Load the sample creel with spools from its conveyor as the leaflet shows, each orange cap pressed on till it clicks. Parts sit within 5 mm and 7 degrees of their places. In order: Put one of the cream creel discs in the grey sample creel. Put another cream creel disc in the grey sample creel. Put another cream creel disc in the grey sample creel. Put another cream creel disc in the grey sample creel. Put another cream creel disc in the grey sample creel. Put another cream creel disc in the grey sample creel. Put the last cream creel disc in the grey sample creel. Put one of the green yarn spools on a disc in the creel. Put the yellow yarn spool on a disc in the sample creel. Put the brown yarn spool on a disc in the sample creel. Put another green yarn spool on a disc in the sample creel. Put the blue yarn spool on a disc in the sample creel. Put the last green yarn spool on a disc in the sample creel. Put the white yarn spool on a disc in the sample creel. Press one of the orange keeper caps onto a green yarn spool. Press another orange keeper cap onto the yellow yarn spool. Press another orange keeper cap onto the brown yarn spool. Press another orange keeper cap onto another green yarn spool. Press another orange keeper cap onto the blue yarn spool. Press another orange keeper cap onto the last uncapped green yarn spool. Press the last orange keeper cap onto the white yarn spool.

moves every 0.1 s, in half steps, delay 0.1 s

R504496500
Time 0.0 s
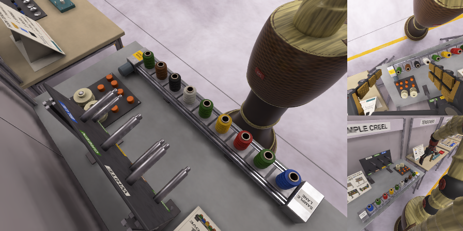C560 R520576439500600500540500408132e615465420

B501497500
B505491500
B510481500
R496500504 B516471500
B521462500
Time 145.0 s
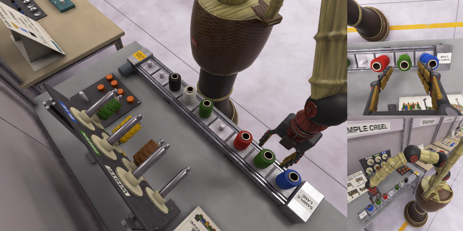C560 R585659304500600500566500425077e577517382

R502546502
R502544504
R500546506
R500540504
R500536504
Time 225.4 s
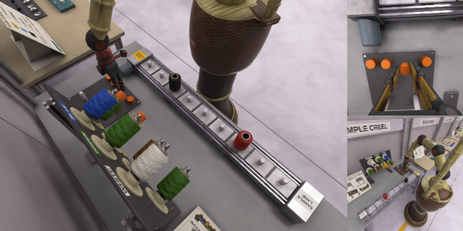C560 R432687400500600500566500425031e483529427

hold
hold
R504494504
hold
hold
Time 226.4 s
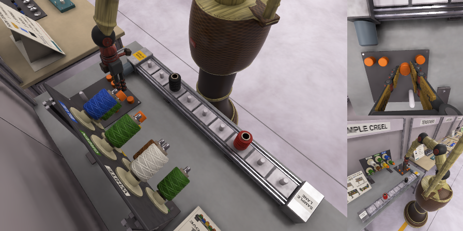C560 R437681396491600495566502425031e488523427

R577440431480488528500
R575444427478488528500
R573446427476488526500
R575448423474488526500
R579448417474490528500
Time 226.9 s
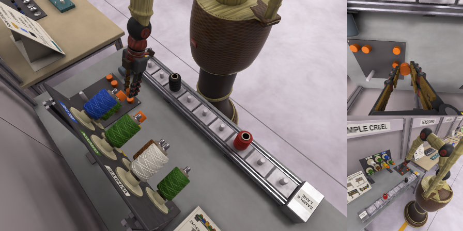C560 R455667378469592475572506431031e507508424

R579448419476490530500
R577448419478494532500
R575450419478496532500
R573450421476498530500
R571450419474498530500
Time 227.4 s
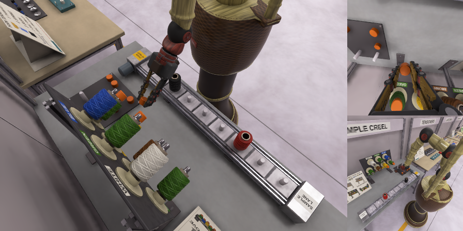C560 R475654357448573456574512433031e527504416

R569450417472498528500
R569450415470500526500
R567450413468502524500
R567450411466504522500
R561450407464504522500
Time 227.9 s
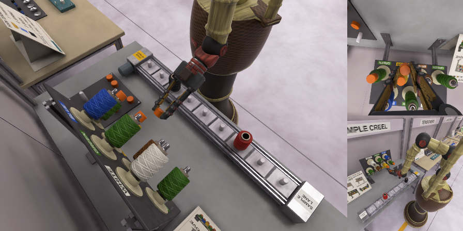C560 R492642336434547442570511429031e545508405

R555450407464504520500
R541460420468504514500
R525468438474506510500
R510480466
R504490488494500502500
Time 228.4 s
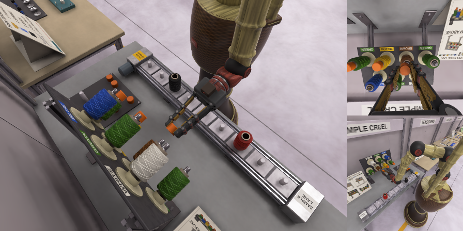C560 R503632316426521436565501424031e558518395

hold
hold
hold
hold
hold
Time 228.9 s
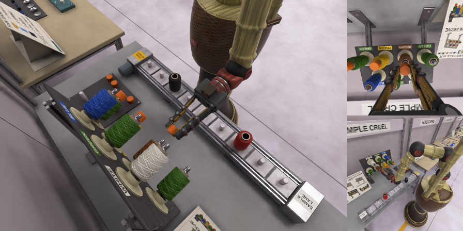C560 R503632315426521436566500425031e558519394

R500498502
hold
R500496502
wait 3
R488500492
R476502482
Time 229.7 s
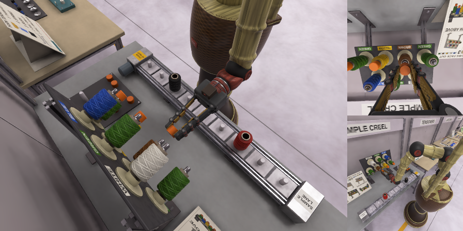C560 R503632315426521436566500425031e558519394

R472504480
R480500484
R486498488
R488498492
R488500490
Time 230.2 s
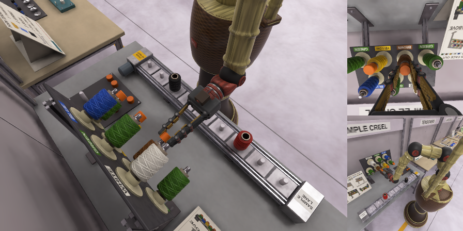C560 R497634310426521436566500425031e555521392

R486500488
R484500488
R482500486
hold
hold
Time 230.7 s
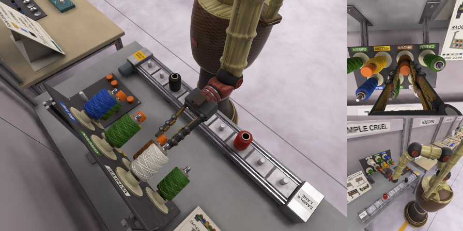C560 R495634308426521436566500425031e553523391

R496498494
R504496502
R506494504
R506494506
hold
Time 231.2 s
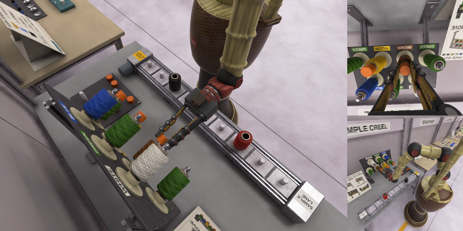C560 R495634308426521436566500425031e553522391

hold
R504494504500500500517
hold
hold
hold
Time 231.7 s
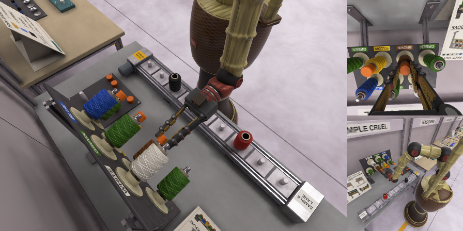C560 R496634308426521436566500425034e553522392

hold
hold
R512494514
R532488532
R535492556506498498500
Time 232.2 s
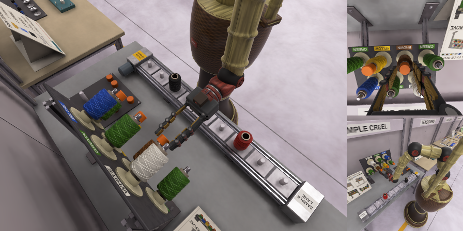C560 R497634309426521436566500425048e554522392

R515508576518494492500
R485526588528490486500
R461538592532492480500
R449546587532494478500
R445546583530494478500
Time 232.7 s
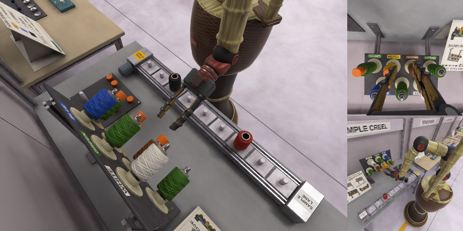C560 R496639329433540437571507430048e551512401

R445546579530496476500
R443544579528498474500
R441544577526498472500
R439548577524498470500
R435546571524500468500
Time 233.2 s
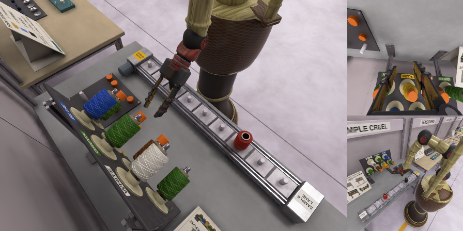C560 R481652348448568448575508435048e535506411

R431546569522504468500
R429548567522506468500
R427546565524510472500
R425546561526512474500
R423546557526512476500
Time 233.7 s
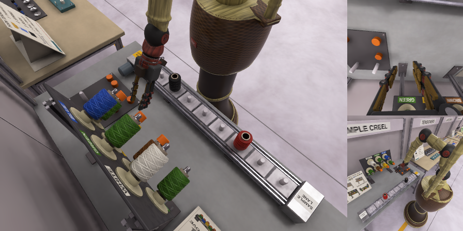C560 R463665365467588466574502432048e517507418

R419546551526512474500
R416546547524512474500
R410546541524512474500
R408546531524508472500
R416538515520506476500
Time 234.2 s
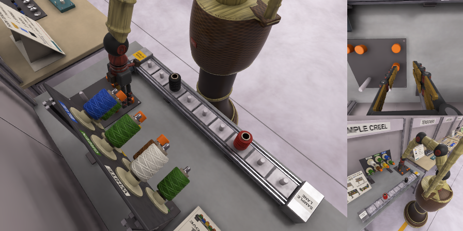C560 R441678376487599490567501426048e498520418

R432528501514504480500
R458516498510502488500
R482504500
hold
hold
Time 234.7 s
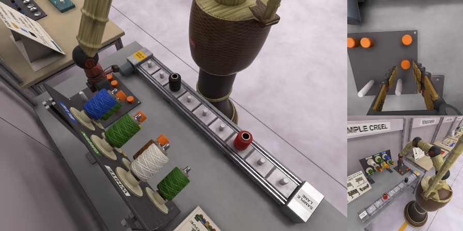C560 R428684376501600500566500424048e486535416

hold
R500516500
R500534500
R504542502
R502534500
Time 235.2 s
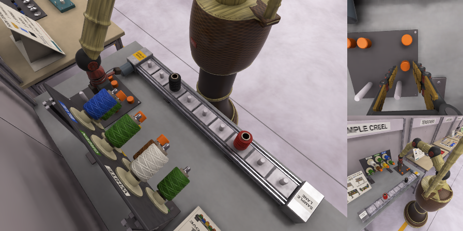C560 R429689376500600500566500424048e485538415

R504528502
R502522504
R502512504
hold
hold
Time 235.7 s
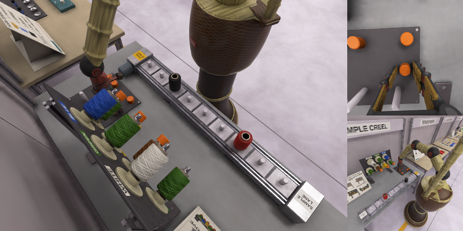C560 R429696376500600500566500424048e484544414

R502496502500500500470
hold
hold
hold
hold
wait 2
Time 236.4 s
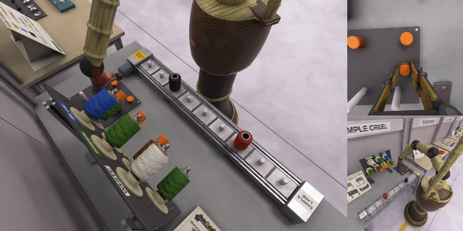C560 R429696376500600500566500424032e484544414

hold
R502494504
R500478504
R500462502
R500452502
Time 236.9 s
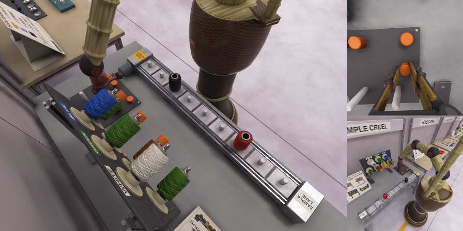C560 R429693376500600500566500424031e484543414

R504460504
R502472502
hold
hold
R500498502
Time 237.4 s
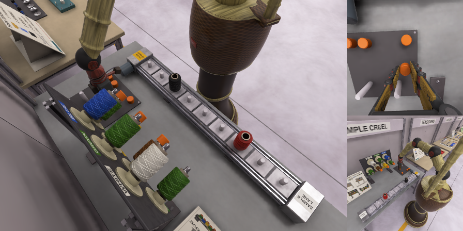C560 R429687376500600500566500424031e486537415

hold
hold
hold
R502494506
hold
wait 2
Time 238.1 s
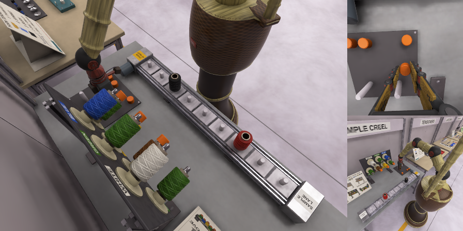C560 R429687376500600500566500424031e485537415

hold
R524476496494498506500
R550456491490496514500
R578442483484494522500
R596444479482492522500
R602450473482490520500
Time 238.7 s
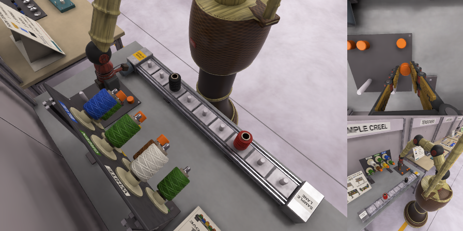C560 R437680374491599494567501426031e493525416

R600456469480488520500
R598460465480488520500
R598458463478488520500
R600456457478486518500
R605458451478486518500
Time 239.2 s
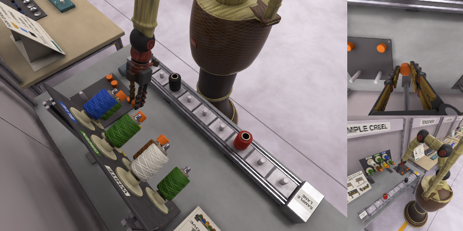C560 R462669366474593474574502433031e513510417

R603458445478486520500
R599458443478488524500
R593458441480490526500
R589458441482494526500
R585456435480496526500
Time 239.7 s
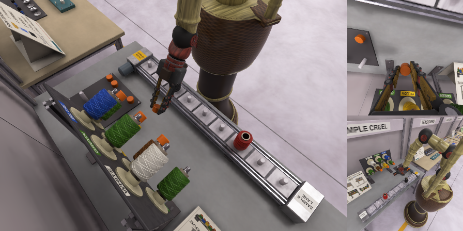C560 R488659352460580455580505440031e532504413

R581456431478498526500
R577456425476498526500
R571454419474500524500
R565454413474504522500
R559454409472506520500
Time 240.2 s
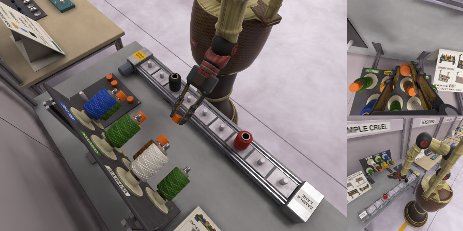C560 R508648333445559441578512439031e552507404

R549454405472508518500
R541454402470508516500
R531454398470512516500
R523456400470514514500
R515462414472512510500
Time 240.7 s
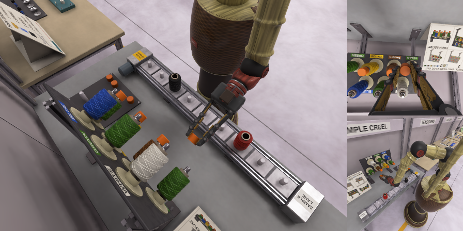C560 R520638308433535435571507430031e567516393

R509470436478510508500
R502482466
Re504510470
hold
hold
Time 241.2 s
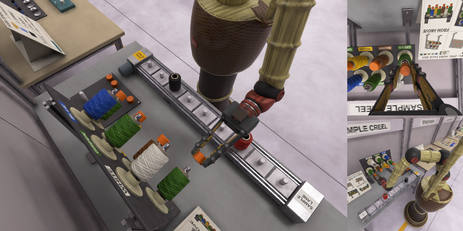C560 R522632294426521436565500424031e571523386

hold
R502496502
R502496502498500500500
R502496502
R500496502
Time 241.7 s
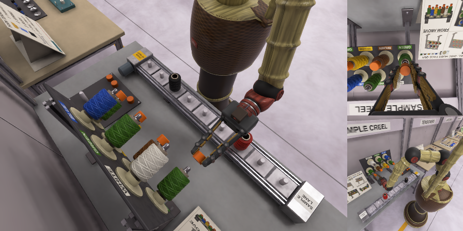C560 R522632294426521436566500425031e571523386

hold
hold
hold
R488500492
R476504482
R472504480
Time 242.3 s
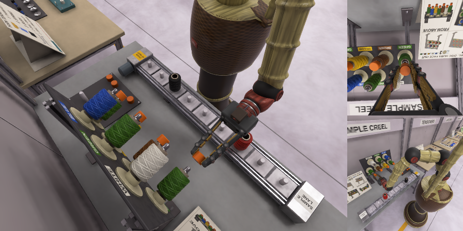C560 R521632293426520436566500425031e570524385

R480500484
R486500490
R488500492
R486498490
R486500490
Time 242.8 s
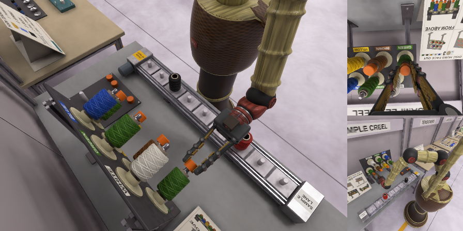C560 R515634288426520436565500424031e567527383

R484500488
R482500486
hold
hold
R496496496
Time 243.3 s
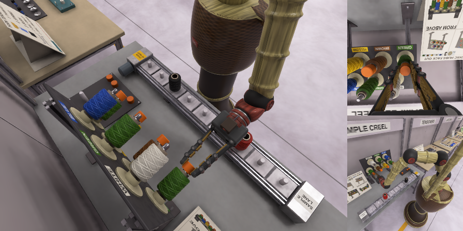C560 R514634287426520436565500424031e565529382

R504494504
R506492506
hold
hold
R504492506500498500516
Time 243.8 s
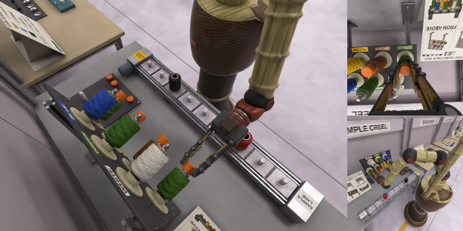C560 R514635287426520436565500424031e566527382

hold
hold
hold
R504496506500500500500
hold
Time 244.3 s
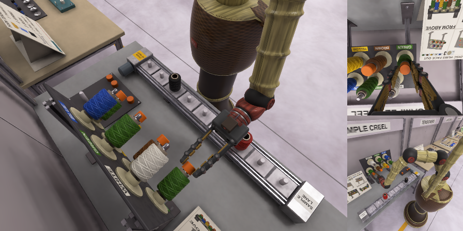C560 R515634288426520436566500425042e566527383

hold
hold
R512494514
R532488532
R531492556506496498500
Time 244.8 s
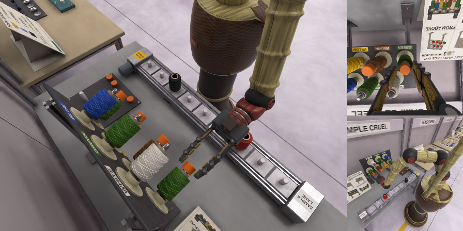C560 R515634288426521436566500424048e567527383

R507504580518490494500
R473522594528488488500
R447532595532488484500
R437538591532490482500
R437540587532490482500
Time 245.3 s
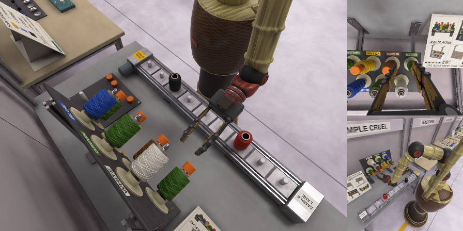C560 R514637307433536435572507431048e562515392

R439540587530492480500
R439538585528494478500
R437538587526496476500
R435538585526496474500
R435538585524496472500e424484531
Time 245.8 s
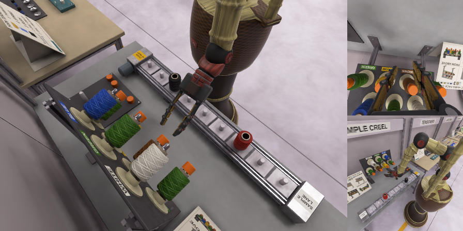C560 R498648328447562443578511439048e546507402

R435540583522498470500e424492529
R435540581522502470500e426500529
R435542581522504472500e426512529
R433538581522506474500e430514523
R433538583522510478500e434520515
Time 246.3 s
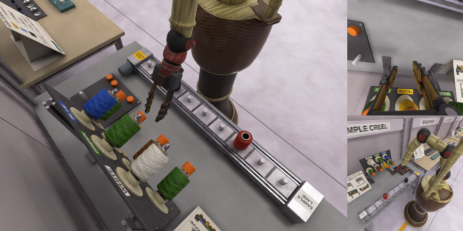C560 R481660348466584457581503441048e527505412

R433540583524514480500e436524509
R433542581526516480500
R433542581526516478500
R431542581524514478500
R431542583522514478500
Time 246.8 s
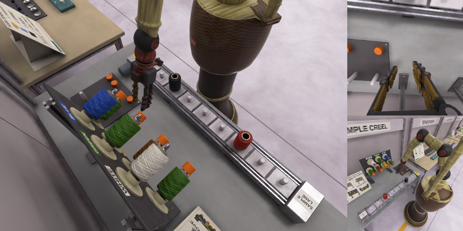C560 R464671368480596480574501433048e510510415

R435544581520514478500
R445542571518512478500
R457536556514510482500
R472522536510506490500
R490510518506504496500
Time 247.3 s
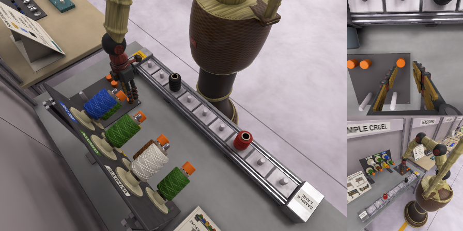C560 R448683386498600497567499426048e493522419

hold
hold
hold
R502516502
R502534502
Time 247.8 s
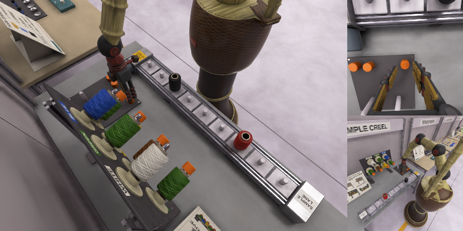C560 R447684388500600500565500424048e491524419

R504542504
R500532500
R502528502
R502522504
R502514504
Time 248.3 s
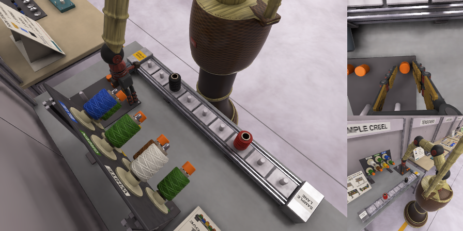C560 R447693388500600500565500424048e489532417

hold
hold
R502496502500500500470
hold
hold
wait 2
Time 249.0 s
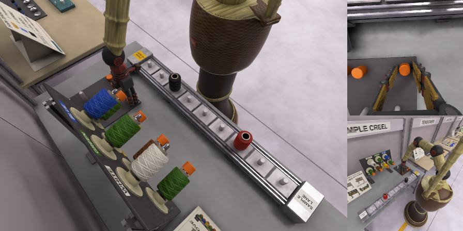C560 R447695388500600500565500424048e488533417

hold
hold
hold
hold
hold
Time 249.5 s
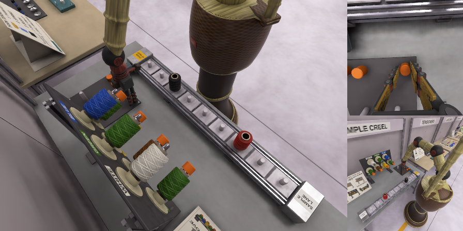C560 R447695388500600500565500424032e488533417

R502494504
R502478504
R502462502
R500452502
R502458502
